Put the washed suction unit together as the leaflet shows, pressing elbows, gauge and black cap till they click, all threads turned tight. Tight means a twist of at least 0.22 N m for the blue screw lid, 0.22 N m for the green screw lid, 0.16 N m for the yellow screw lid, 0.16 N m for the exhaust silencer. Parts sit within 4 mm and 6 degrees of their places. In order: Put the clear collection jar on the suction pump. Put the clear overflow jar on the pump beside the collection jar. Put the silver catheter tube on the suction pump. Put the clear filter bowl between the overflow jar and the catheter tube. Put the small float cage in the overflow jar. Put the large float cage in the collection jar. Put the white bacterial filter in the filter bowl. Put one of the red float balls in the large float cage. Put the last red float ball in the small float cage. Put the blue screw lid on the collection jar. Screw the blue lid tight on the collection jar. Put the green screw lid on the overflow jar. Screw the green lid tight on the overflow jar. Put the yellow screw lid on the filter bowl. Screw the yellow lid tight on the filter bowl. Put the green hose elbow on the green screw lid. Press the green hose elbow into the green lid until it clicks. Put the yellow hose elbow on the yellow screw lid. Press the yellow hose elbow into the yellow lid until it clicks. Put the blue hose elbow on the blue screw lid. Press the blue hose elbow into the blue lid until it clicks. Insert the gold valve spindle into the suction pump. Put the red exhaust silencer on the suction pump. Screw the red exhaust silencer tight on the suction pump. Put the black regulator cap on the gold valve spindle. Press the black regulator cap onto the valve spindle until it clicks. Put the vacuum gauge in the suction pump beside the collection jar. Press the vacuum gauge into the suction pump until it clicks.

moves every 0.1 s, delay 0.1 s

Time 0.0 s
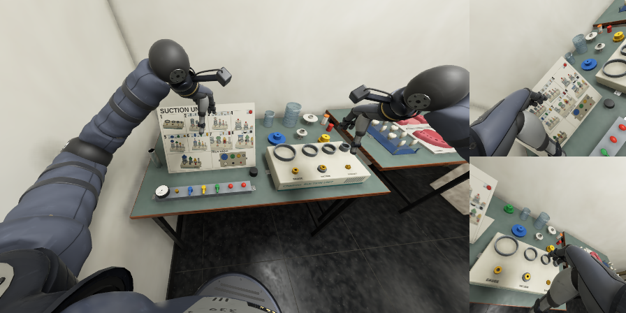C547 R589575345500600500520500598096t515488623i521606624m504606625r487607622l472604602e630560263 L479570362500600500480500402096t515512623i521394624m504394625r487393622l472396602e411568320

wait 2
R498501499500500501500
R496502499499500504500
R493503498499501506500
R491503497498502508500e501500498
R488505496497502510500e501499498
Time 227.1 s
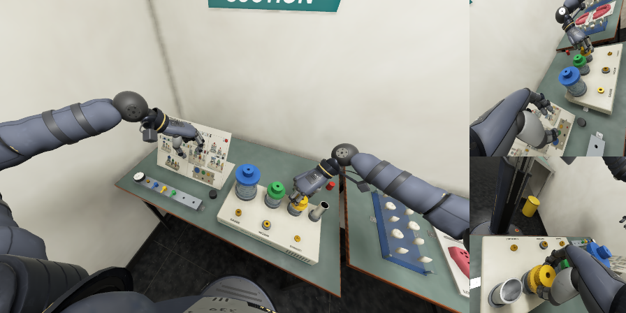C547 R566635324500600499406500465034t516522625i524571625m506571625r490543556l478542551e623576268 L463595349500600500412500452033t515478625i524429625m507429626r490459565l479461560e377549293

hold
hold
R500501500500501500500t501523493i499488497
R500503499500511500500t501526492i498487497m499489497
R500504499500525500500t502527492m499488497
R501505499500536499500i498487497
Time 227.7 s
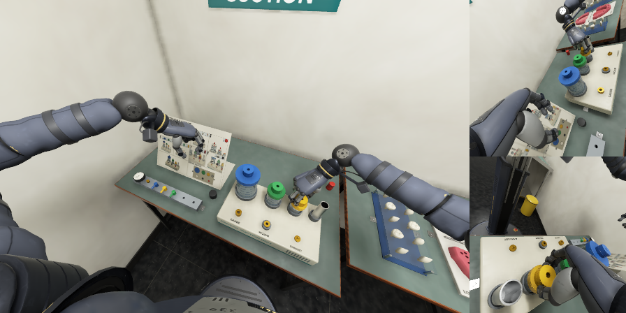C547 R566636324500600499404500471034t515522624i524571625m506571625r490543556l478542551e624576267 L463595349500600500412500452033t515478625i524429625m507429626r490459565l479461560e377549292

R501503499500543499500m500487496
R501504499501546500500
R501505499501547500500
R501506498500547500500
R501506498499547500500
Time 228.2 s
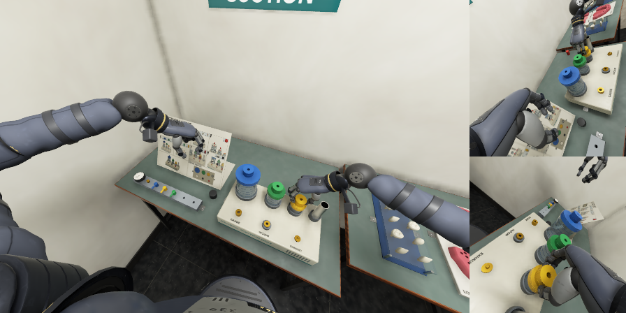C547 R566637325500600500411500546033t514523624i524571625m506571625r490543556l478542551e632575252 L463595349500600500412500453033t515478625i524429625m507429626r490459565l479461560e377549293

R501507498499547500500
R500507498499548500500
R500507498499548500500
R500507499499548499500
R501508499499548499500
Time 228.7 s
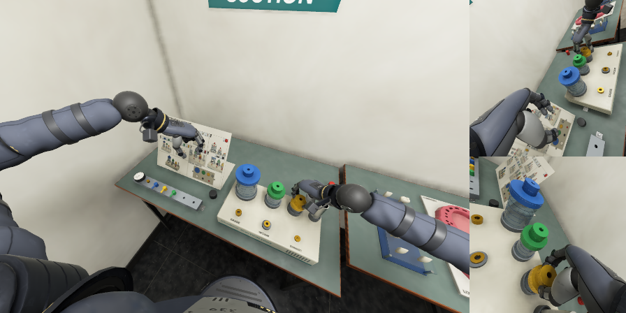C547 R565637324499600500477500597033t513523624i524571625m506571625r490543556l478542551e631580247 L463595349500600500412500452033t515478625i524429625m507429626r490459565l479461560e377549293

R501508499499548499500
R501507499499548499500
R500507500499547499500
R500508500499547500500t505526493i498486497
R498510498498547501500
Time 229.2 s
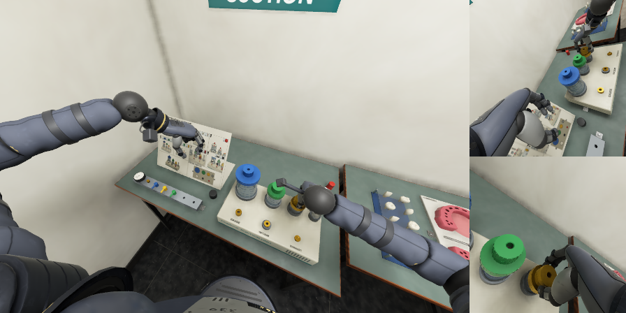C547 R565638325500600501560500580033t514522624i524571625m506571625r490543556l478542551e617597258 L463595349500600500412500452033t515478625i524429625m507429626r490459565l479461560e377549293

R497512495496547500500
R500506499497546499500t503526492i498487497
R506505499498547498500
R505505499498542499500
R502504500498522500500i498488498m500488497
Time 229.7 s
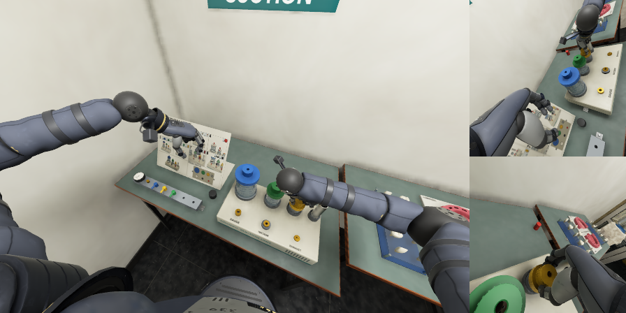C547 R564638325499600501597501523033t513524624i525572625m506572625r490543556l478542551e608581283 L463595349500600500412500452033t515478625i524429625m507429626r490459565l479461560e377549293

hold
hold
hold
R500505499499500500500e500493503
R500499501500500500500t503517496i499492498m500492498e501496501
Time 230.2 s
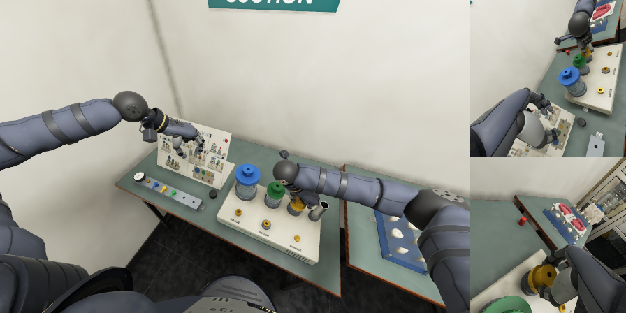C547 R565638325500600500600500494033t513523624i525571626m506571625r490543556l478542551e606577287 L463595349500600500412500452033t515478625i524429625m507429626r490459565l479461560e377549293

R501496500t501504500i500498500m500498500e501495501
R502495498499500500500t500499500i500501500m500501500e502488503
Rt499498500i500502500m500502500e501485505
R500497500500496500500t499497500i500503500m500503500e502485504
R500499500500483500500t500495500i500506500m500505500r500500501l500500501e507483500
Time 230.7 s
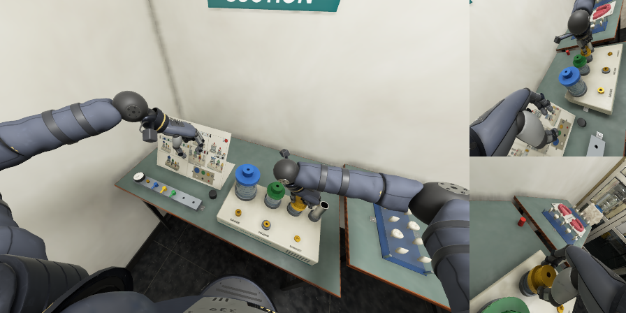C547 R565636324500600500600500494037t514521624i525572626m506573626r490543556l478542551e607572288 L463595349500600500412500452033t515478625i524429625m507429626r490459565l479461560e377549293

R501500500500469500500t501493500i499507500m500506500r500498503l501498503
R501500500500458500500t501495500r500499503l501497504
R501500499500451501500t501497500m501503500r500498506l500499504e524479482
R500500499500448501500l500500502e530483473
R500499499500447500500t501500500r500500504l500500502
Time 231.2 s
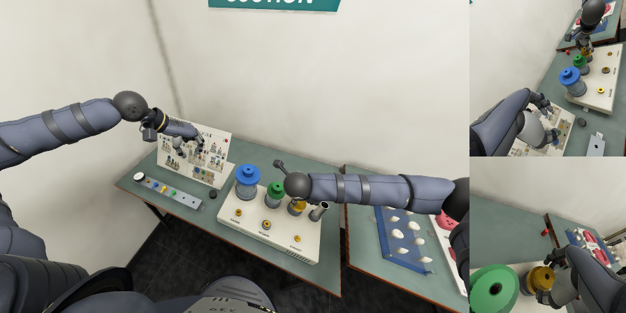C547 R566636324500600500585500552052t514513624i524580626m506580626r490541560l478540555e615563284 L463595349500600500412500453033t515478625i524429625m507429626r490459565l479461560e377549293

R500499499500448500500r500500502e532483463
R500500500500448500500r500500502l501500502
R500500500500448501500r500500502e524480464
R501500500501450501500r500500502l501500502
R501499501501456501500e512486479
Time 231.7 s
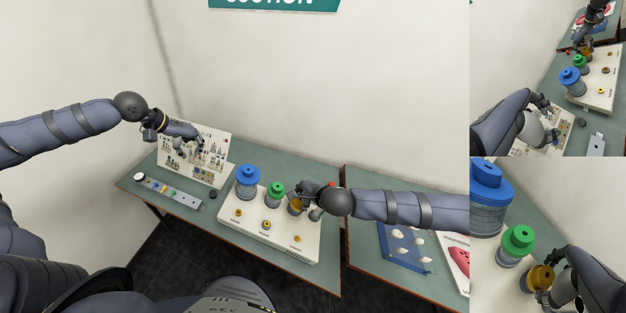C547 R565636324501600499504501600052t515513624i524580626m507580626r490541565l479540558e629554266 L463595349500600500412500453033t515478625i524429625m507429626r490459565l479461560e377549293

R501500501500467501500e507494487
R501499502500483501500
hold
hold
Rt500502500i500498500m500498500
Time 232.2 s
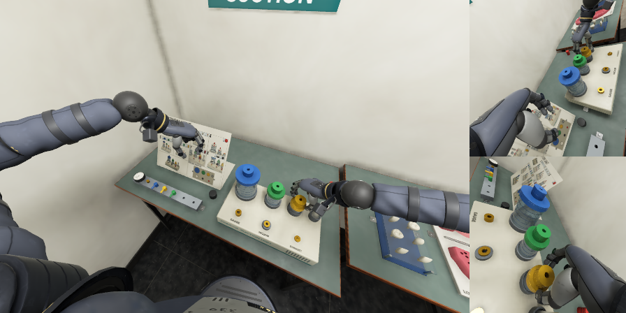C547 R566636324500600500457500590052t515513624i524580626m507580626r490541566l479540559e633550259 L463595349500600500412500452033t515478625i524429625m507429626r490459565l479461560e377549293

Rt500505500i500494500m500494500
Rt500505500
Rt500505500i500494500m500494500
Rt500504500i500493500m500494500
Rt500504500i500493500m500494500
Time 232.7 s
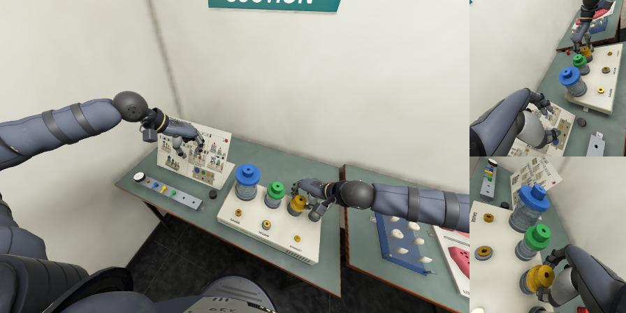C547 R566636324500600500457500590040t515519624i524574626m507573626r490541566l479540559e633550259 L463595349500600500412500452033t515478625i524429625m507429626r490459565l479461560e377549293

Rt500504500i500499500m500494500
R500502499t500502499i499496499m500498499
R500505499t501513498i499491498m500495498r500500498l500500499
R500508499t502521495i498487497m499491496r500500497l500500497
R501508499t502526493i498485496m499488496
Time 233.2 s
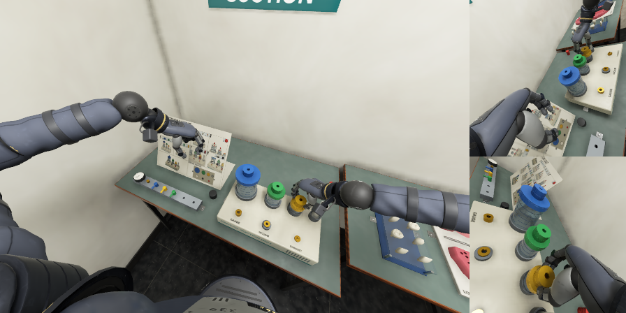C547 R565637325500600500457500590035t515521624i524571626m507570625r490541565l479540558e633550259 L463595349500600500412500452033t515478625i524429625m507429626r490459565l479461560e377549293

Rr500500497l501501498
R501507499r500500497l501501498
R501507499499510500500l501501498
R501508498499524500500r500500497l500500498
R501508498499536499500
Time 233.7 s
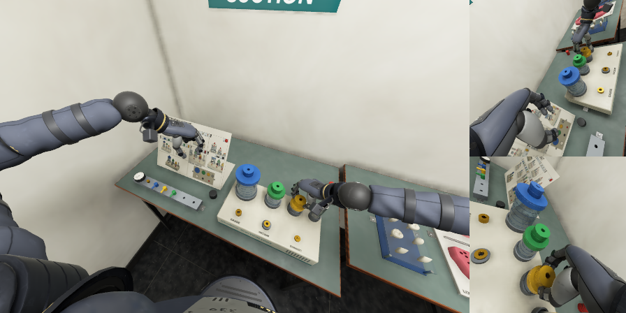C547 R565637325500600500462500592033t513521624i524570625m506569625r490540561l479541555e633552260 L463595349500600500412500452033t515478625i524429625m507429626r490459565l479461560e377549293

R502507499499544499500t505525493r500501497l500500498
R502507499499548500500
R501507499500549500500
R501507499500549499500r500501498l500501498
R501507500499549499500
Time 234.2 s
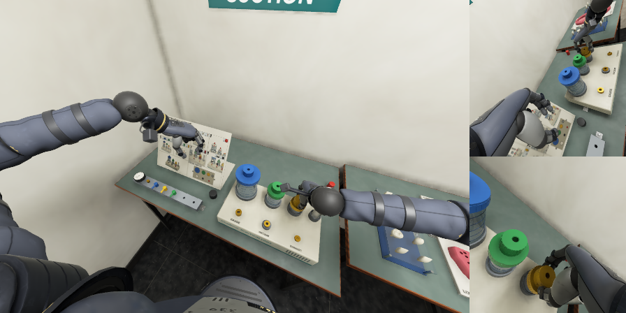C547 R566637325500600501546500589033t513521624i524570625m506569625r490541558l479541552e627565268 L463595349500600500412500452033t515478625i524429625m507429626r490459565l479461560e377549293

R501508500499549500500
R501507500499549500500t505525493r499501499
R501507500499548500500
R501507500499543499500
R500507499499537499500
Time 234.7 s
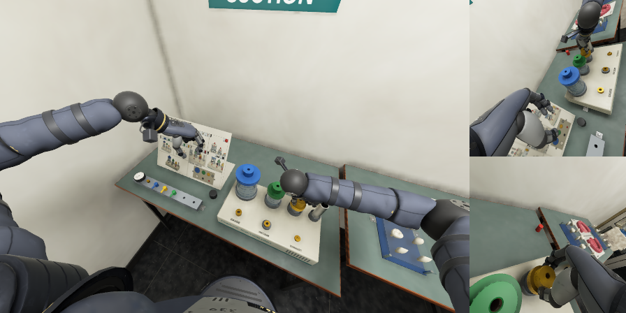C547 R566637325499600501598501521033t513521624i524570625m506569625r490543556l478542551e612578281 L463595349500600500412500452033t515478625i524429625m507429626r490459565l479461560e377549293

R501507500499523500500
R501506500499509500500t506525494
R501506500
hold
R501500501500500500500t505521495i499489497m500492497
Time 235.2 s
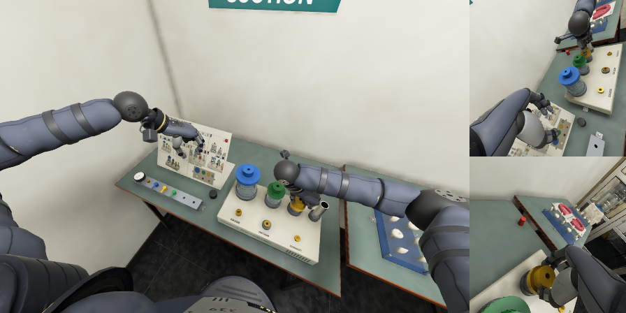C547 R566637325500600500600500494033t514521624i524570625m506568625r489543556l478542551e607577286 L463595349500600500412500453033t515478625i524429625m507429626r490459565l479461560e377549293

R500499501t502508499i499496499m500497499
R500498501t499500500i500501500m500501500e499489505
R500498500499500500500t498498500i500502500m500502500e499486506
R500499500499499500500t499497500i500503500m500503500e501487504
R500499500500487500500t500497500i500504500m500504500e504484502
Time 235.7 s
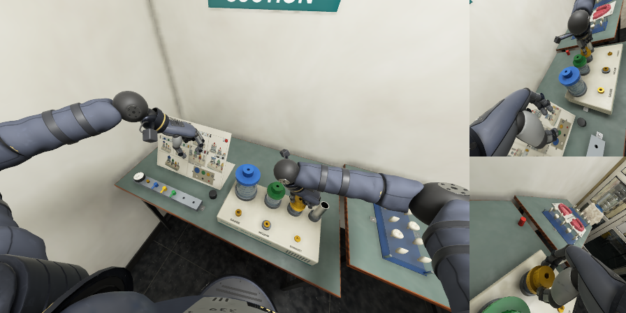C547 R565637324500600500600500494038t514518624i524572625m506570625r489543556l478542551e607573288 L463595349500600500412500452033t515478625i524429625m507429626r490459565l479461560e377549293

R500499500500473500500t500494500i500507500m500509500r500498503l500499501
R501500499500461500500t501496500i500506500r500498506l501498505
R501500499500452500500r501498506l500499504e523480484
R500500499500448500500r500500503l501499506
R500499499500448501500r500500502
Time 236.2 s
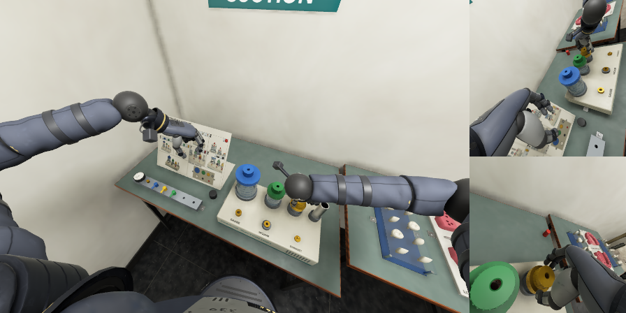C547 R566637324500600500583500555051t515513624i524579625m506580625r490540562l478540555e614564284 L463595349500600500412500453033t515478625i524429625m507429626r490459565l479461560e377549293

R500500500500448501500r500500502l501499504
R500500500501447500500r500500502l500500502
R500500500501447500500r500500502e527481462
R501500500500449501500r500500502
R501499500500455501500
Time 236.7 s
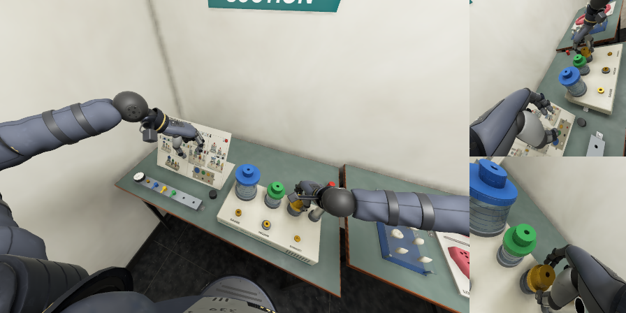C547 R565637324501600500500500600052t515513624i524580625m506580625r490540565l478539559e629555266 L463595349500600500412500452033t515478625i524429625m507429626r490459565l479461560e377549293

R501499501500463501500e508492484
R500499502500478501500
hold
R500500500
R500501499500500500500
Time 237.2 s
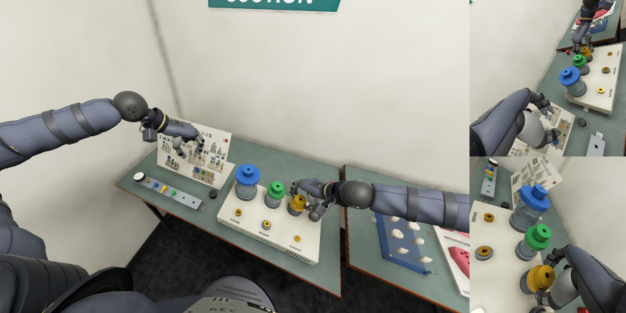C547 R565636324500600499457501590052t515513624i524580625m506580625r490540566l479539559e633550259 L463595349500600500412500452033t515478625i524429625m507429626r490459565l479461560e377549293

R500500500t500504500i500497500m500497500
Rt500505500i500495500m500496500
Rt500505500i500495500m500496500
Rt500504500i500495500m500496500
Rt500504500i500495500m500496500
Ri500495500m500496500
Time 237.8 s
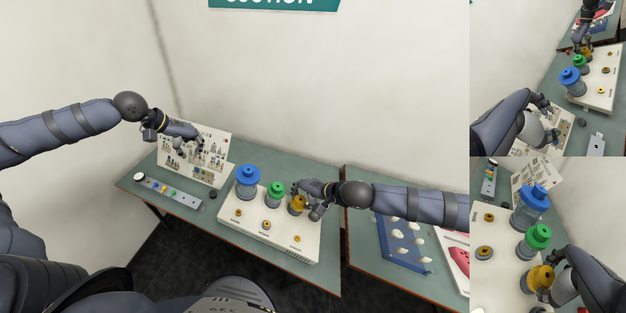C547 R565636324500600500457500590042t515518624i524574625m506575625r490540566l479539559e633550259 L463595349500600500412500452033t515478625i524429625m507429626r490459565l479461560e377549293

Rt500503500i500499500m500496500
R501503499t500499500m500496500
R501506499t500501500i500498500m500501500
R500507500t501509499i499493499m500497499r500500499l500500499
R500506500t501519496i499489498m500492498r500500497l500500497
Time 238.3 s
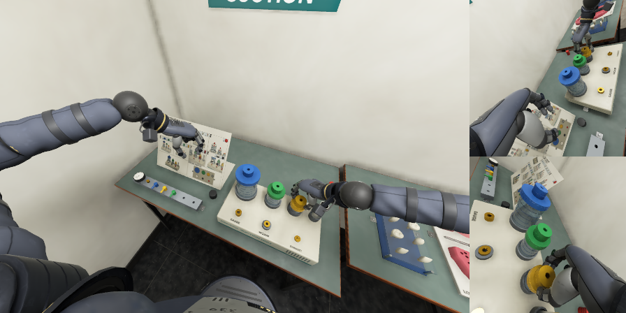C547 R566637324500600500457500590038t515519624i524572626m506571625r490540566l479539559e633551259 L463595349500600500412500453033t515478625i524429625m507429626r490459565l479461560e377549293

R500506499t502525493i498486496m500488496l501500497
R501506499i498486496r500500497
R501506499t503525493i498485496m500489496r500500497l501501498
R501507499l501501498
Rr500500497l500500498
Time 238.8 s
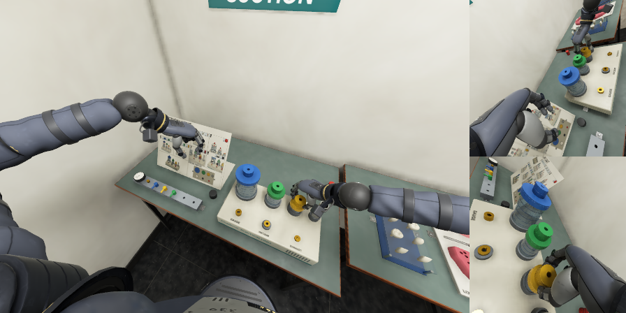C547 R566638325500600500457500590033t514522624i524571625m506570624r490540561l479540556e633552260 L463595349500600500412500453033t515478625i524429625m507429626r490459565l479461560e377549293

R501507499500502500500l500500498
R501507499499513500500r500501497l500500498
R501507499499526500500
R501507499499538499500r500501498l500501498
R501507499499545499500
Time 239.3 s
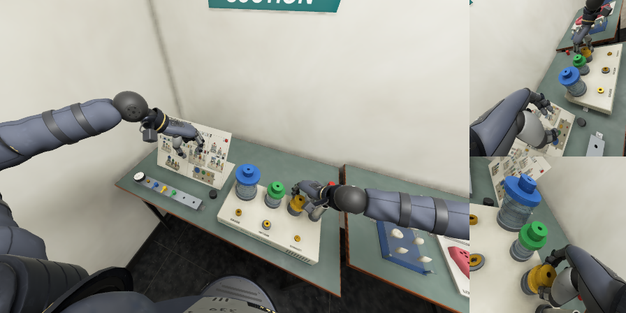C547 R566638325500600500481500598033t514522624i524571625m506570624r490541558l479540553e633556260 L463595349500600500412500452033t515478625i524429625m507429626r490459565l479461560e377549293

R501506499500548500500
R501506500500549500500t505525493r499501499l500501499
R501507500499549499500
R500507500499549499500
R500507500499549499500
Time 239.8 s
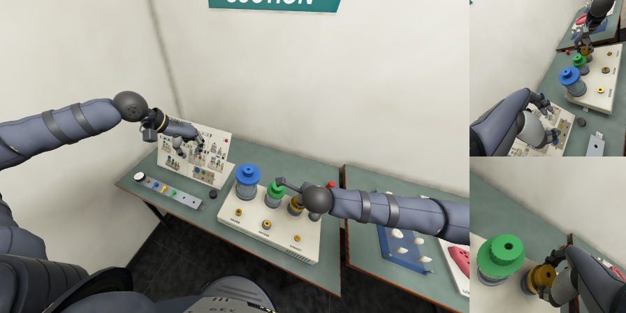C547 R566638325499600500564500577033t514521624i524570625m506569624r490542556l478542551e623569272 L463595349500600500412500452033t515478625i524429625m507429626r490459565l479461560e377549293

R501507500499549500500
R501507500499547500500
R500507500499542499500t503526493i498486497r500501500
R500507500499534499500
R501506501499520500500
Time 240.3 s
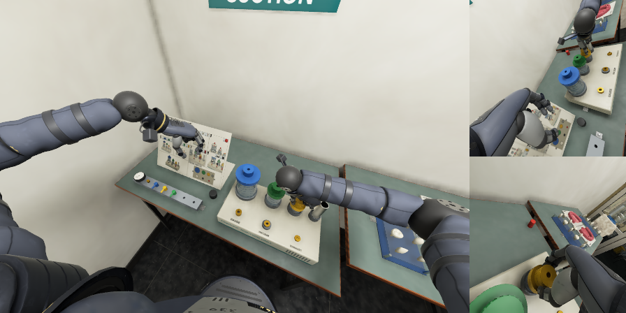C547 R566639325500600501600500505033t513522624i524570625m506569624r490542556l478542551e609581283 L463595349500600500412500452033t515478625i524429625m507429626r490459565l479461560e377549293

hold
R501506500
hold
R501500501t504518496i499490498m500492498
R501497501t501505499i500497499m500498499e500486506
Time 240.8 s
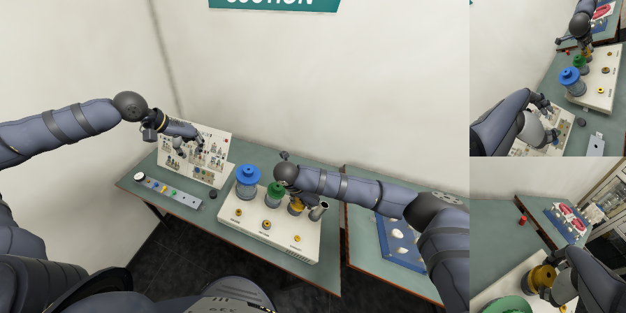C547 R566639325500600501600500494033t513522624i524570625m506570624r490543556l478542551e607579286 L463595349500600500412500453033t515478625i524429625m507429626r490459565l479461560e377549293

R501494500t499499500i500501500m500501500e501483506
Rt499498500i500502500m500502500e501487504
R500497499500497500500t499497500i500503500m500503500e500488504
R500499499500485500500t500496500i500505500m500504500e505485501
R500499500500471500500t501494500i499507500m500507500r500498504l500499501
